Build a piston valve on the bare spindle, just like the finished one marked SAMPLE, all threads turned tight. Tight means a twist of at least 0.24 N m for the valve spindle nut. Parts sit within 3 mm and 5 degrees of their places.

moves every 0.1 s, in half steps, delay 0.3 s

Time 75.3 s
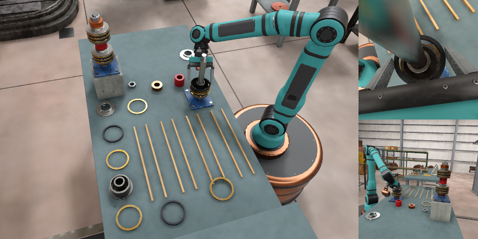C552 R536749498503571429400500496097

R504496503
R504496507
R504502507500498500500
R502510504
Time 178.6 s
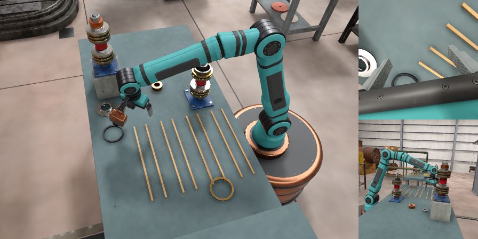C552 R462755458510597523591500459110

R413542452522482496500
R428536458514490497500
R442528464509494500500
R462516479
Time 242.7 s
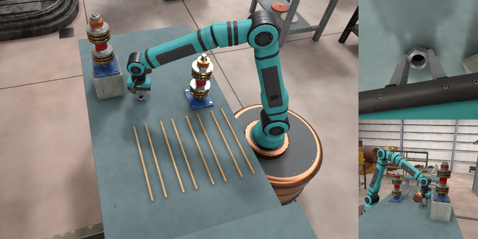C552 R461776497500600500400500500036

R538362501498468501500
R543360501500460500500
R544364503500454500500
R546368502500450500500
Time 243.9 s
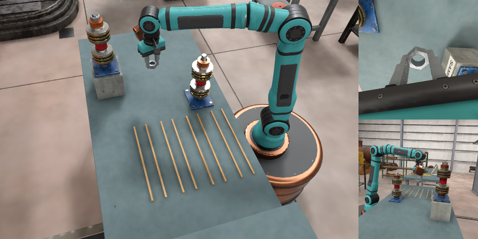C552 R479718498500600500418500442036

R608428506500448500500
R624458507499450498500
R633480507499450498500
R638496507499452498500
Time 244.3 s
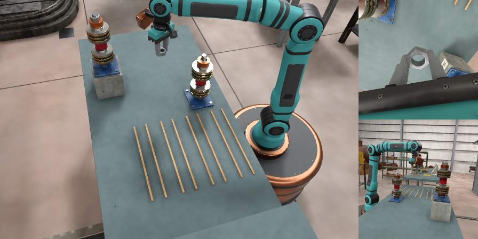C552 R490701498500600500438500422036

R639506509500454500500
R633510507500460500500
R622512506500470500500
R604510506502480499500
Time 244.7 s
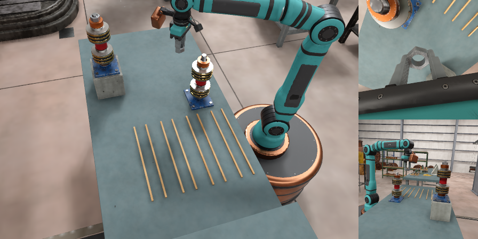C552 R511698499500600499461500408036

R585510505
R561506505
R537504502500498500500
hold
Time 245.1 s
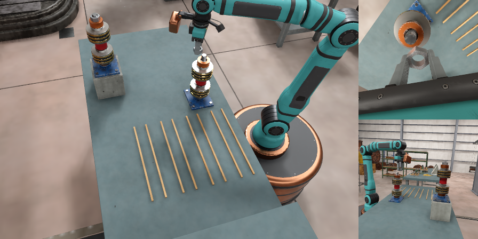C552 R530700500500600500477500403036

hold
hold
hold
hold
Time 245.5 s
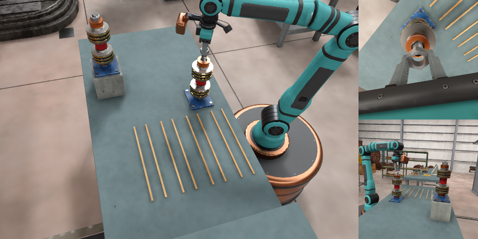C552 R535701501500600500479500402036

hold
R504498503
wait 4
R500512500
R500526500
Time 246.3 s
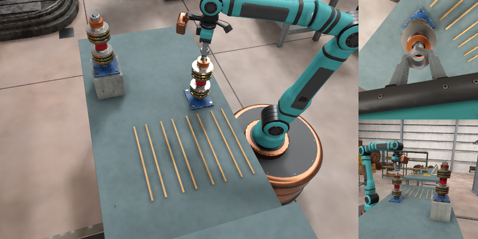C552 R536701501500600500479500402036

R500536500
R500536500
R502532499
R500526500
R503514501
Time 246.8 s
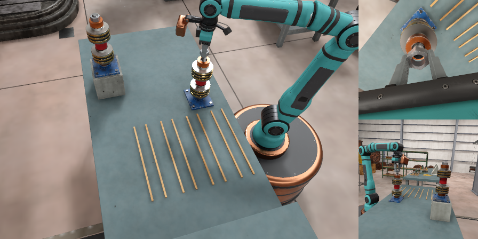C552 R535705501500600500479500402036

R501506502
hold
hold
R501504502500544500500
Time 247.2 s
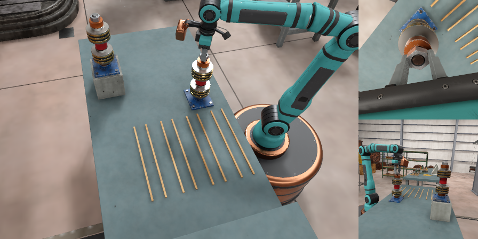C552 R535709501500600500479500402036

R501504502500588500500
R501504502500626500500
R501502502500640500500
R501502502500644500500
R501502502500646500500
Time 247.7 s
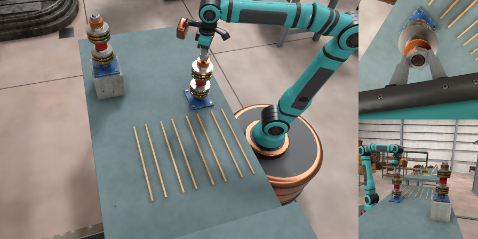C552 R535709501500600500462500408036

R501502502500646500500
R501502502500646500500
R501502502500646500500
R501502502500646500500
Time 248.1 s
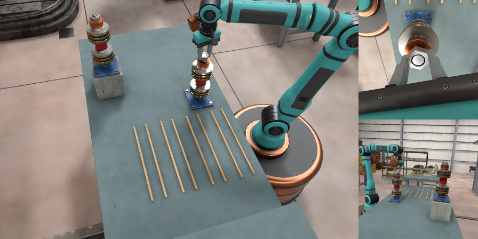C552 R535709501500600500408500460036

R501502502500646500500
R501500502500646500500
R501500502500648500500
R501500502500640500500
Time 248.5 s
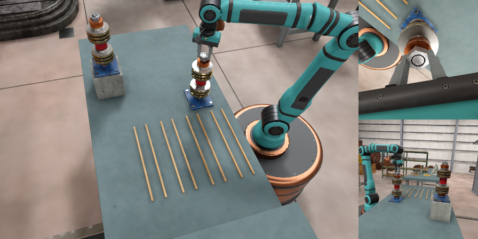C552 R536709501500600500408500538036

R501500502500602500500
R501500502500558500500
hold
hold
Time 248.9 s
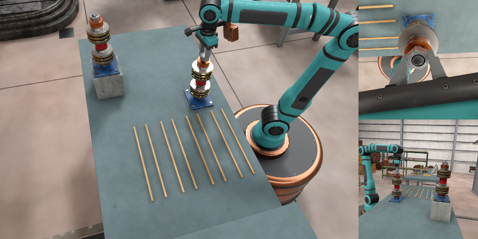C552 R536709501500600500463500593036

hold
hold
R503498501
hold
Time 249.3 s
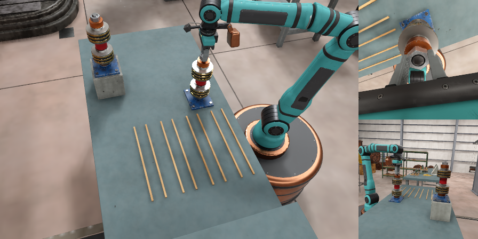C552 R536709501500600500487500599036

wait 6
R503498501500500500514
hold
hold
hold
R502498499500490500500
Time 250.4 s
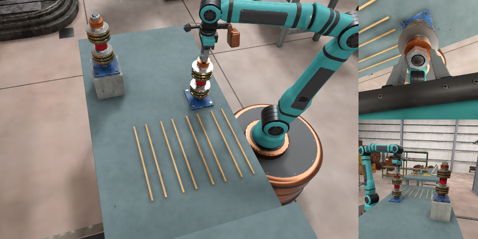C552 R536709501500600500488500599050

R500500500500452500500
R500500500500408500500
R500500500500376500500
R501498502500360500500
R503498501500356500500
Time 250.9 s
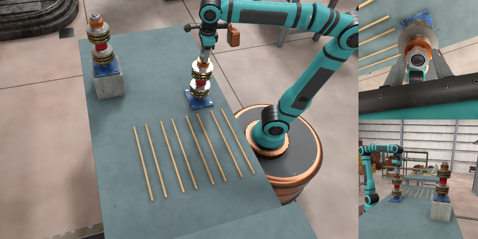C552 R536709501500600500481500598050

R503498501501354502500
R502498499501354502500
R502498499501354502500
R502498499500356500500
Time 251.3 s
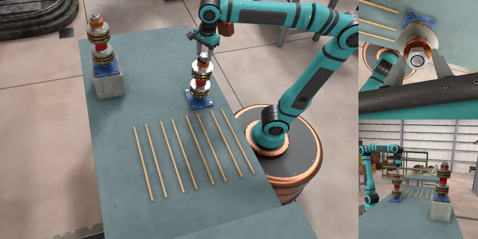C552 R535709501500600500421501562050

R503498501500356500500
R503496501500356500500
R503496501501354502500
R502498499499354503500
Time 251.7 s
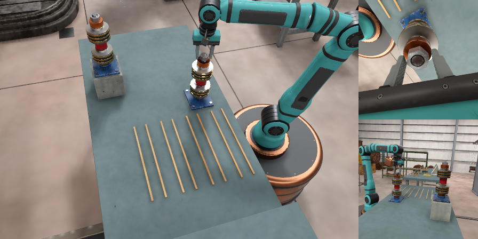C552 R535709501500600500401500486050

R502498499498354501500
R503498501498354501500
R503498501500354500500
R503498501500354500500
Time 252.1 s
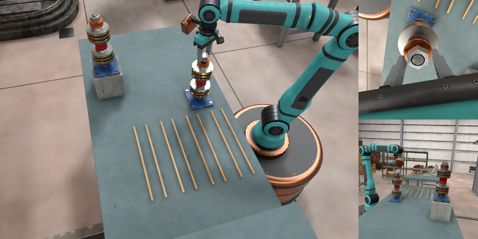C552 R535709501500600500441500419050

R504498500500356500500
R503498501500356500500
R503496501498356501500
R502496499498354501500
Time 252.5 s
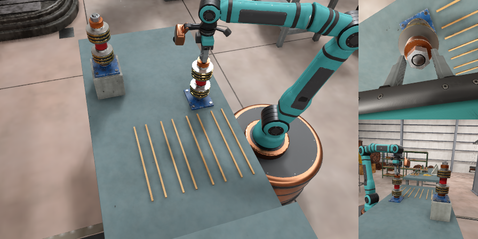C552 R535709501500600500518500402050

R502496499500354500500
R502498499500354500500
R503498501500354500500
R503498501499354498500
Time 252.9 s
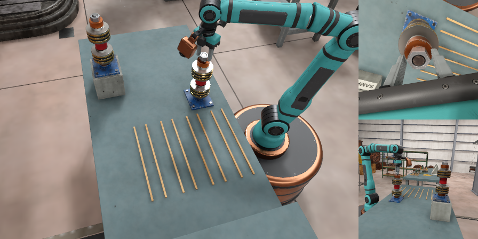C552 R535709501500600500583500444050

R503498501499364498500
R502498499500404500500
R500498500500448500500
hold
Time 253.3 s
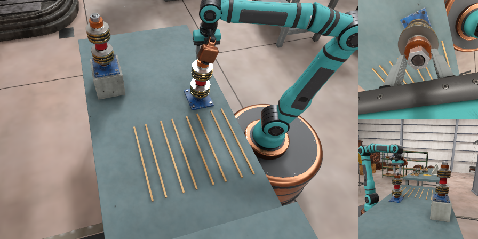C552 R536709501500600500598500522050

hold
hold
R503498501500500500471
hold
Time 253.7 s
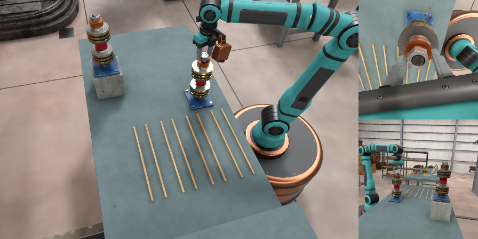C552 R535709501500600500580500560050

hold
hold
hold
R502498499500528500500
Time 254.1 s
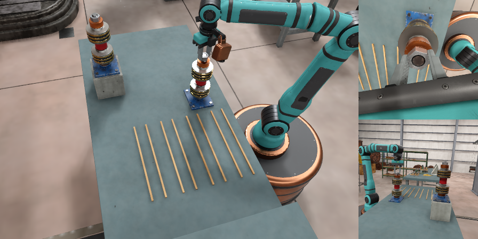C552 R535709501500600500580500560036

R502498499500572500500
R502498499500612500500
R502498499500634500500
R502498499500642500500
R502498499500644500500
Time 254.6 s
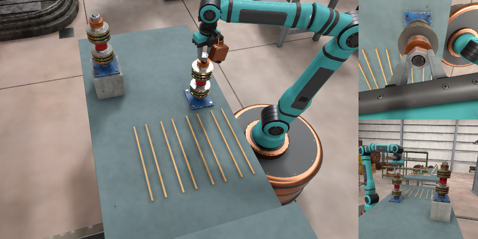C552 R535709501500600500591500542036

R502498499500644500500
R502498499500646500500
R500498500500646500500
R500498500500646500500
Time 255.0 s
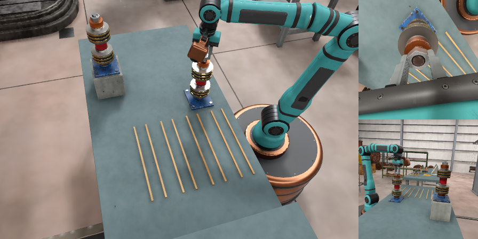C552 R536709501500600500594500467036

R500498500500646500500
R500498500500646500500
R500498500500646500500
R500498500500646500500
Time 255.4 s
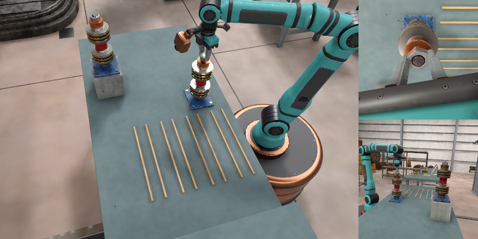C552 R536709501500600500541500409036

R500498500500646500500
R498498501500646500500
R499498503502646499500
R499498503502646499500
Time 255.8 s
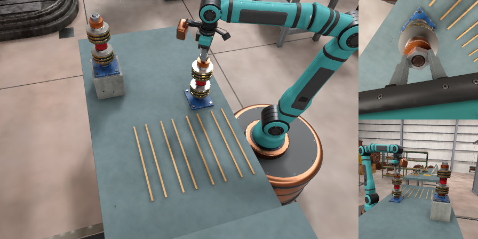C552 R536709501500600499463500407036

R499498503502646499500
R501498502502646499500
R501498502502644499500
R502498504500644500500
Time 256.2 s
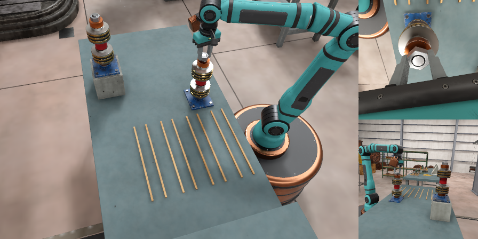C552 R536709501500600499407500463036

R502498504500646500500
R502498504500646500500
R502498504499646498500
R502498504499646498500
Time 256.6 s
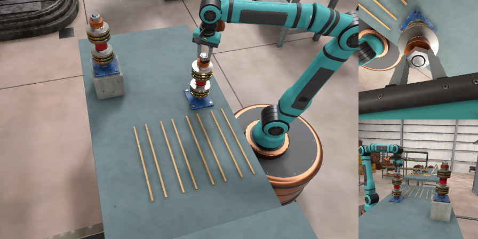C552 R535709501499600500409500541036

R504498503499618498500
R503498501500574500500
hold
hold
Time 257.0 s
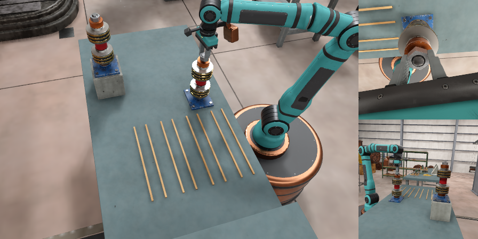C552 R535709501499600500466500594036

hold
hold
R503498501499500498513
hold
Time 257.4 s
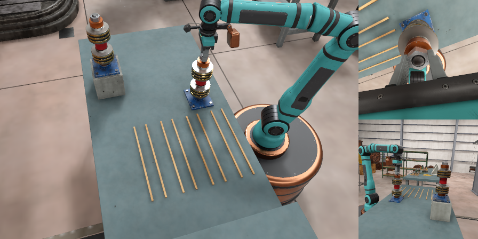C552 R535709501499600500488500599036

hold
R503498501500500500500
R503498501500490500500
R503498501500450500500
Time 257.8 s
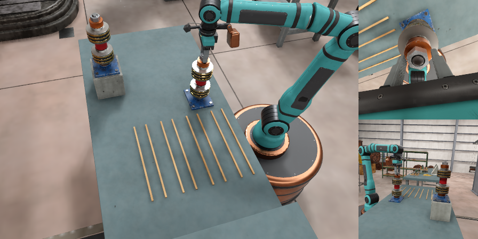C552 R535709501500600500488500599049

R503498501500408500500
R502498499500374500500
R502498499501360502500
R502498499501356502500
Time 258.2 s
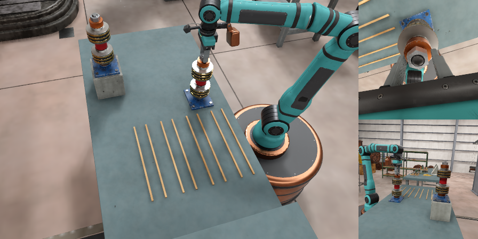C552 R535709501500600500476500597049

R503498501500356500500
R503498501500356500500
R503498501500354500500
R502498499500354500500
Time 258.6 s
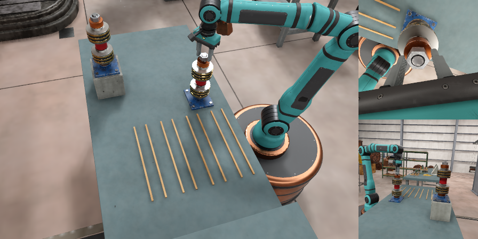C552 R535709501500600500416500554049

R502498499500354500500
R502498499498354501500
R503498501498354501500
R503498501499354503500
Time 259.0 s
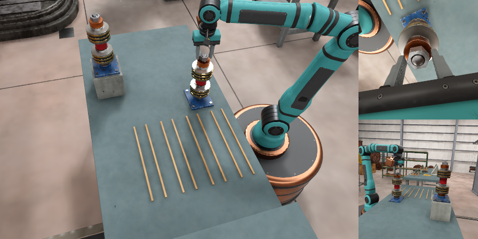C552 R535709501501600500403501477049

R503498501499356503500
R503498501501356502500
R503498501500356500500
R502498499500354500500
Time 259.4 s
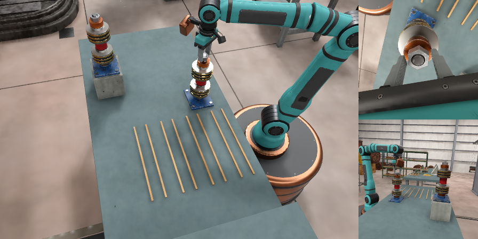C552 R535709501500600500450500414049

R502498499500354500500
R502498499498354501500
R503498501498354501500
R503498501500354500500
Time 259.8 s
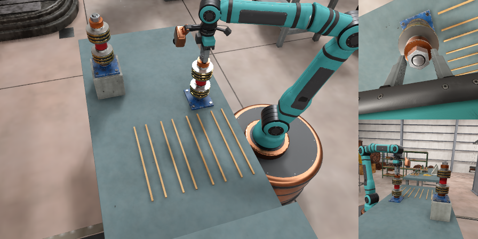C552 R535709501500600500527500404049

R503498501500354500500
R502498499500354500500
R501498502499356498500
R501498502499356498500
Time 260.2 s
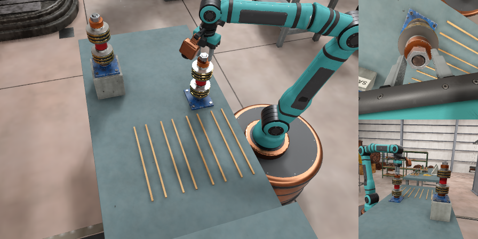C552 R535709501500600500588500453049

R501498502500366500500
R502498499500404500500
R502498499500446500500
R502498499
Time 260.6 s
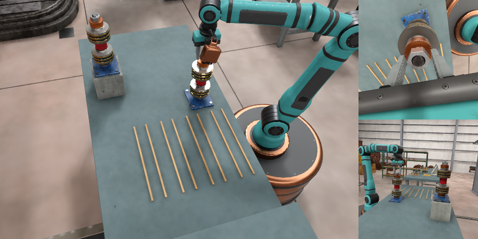C552 R535709501500600500595500531049

hold
hold
R503498501500500500471
hold
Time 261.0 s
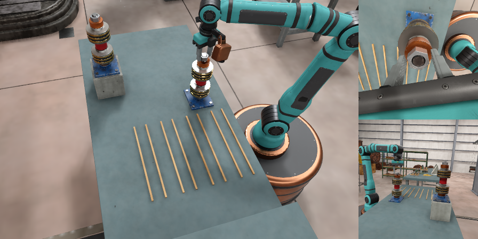C552 R535709501500600500580500560049

hold
hold
hold
R502498499500528500500
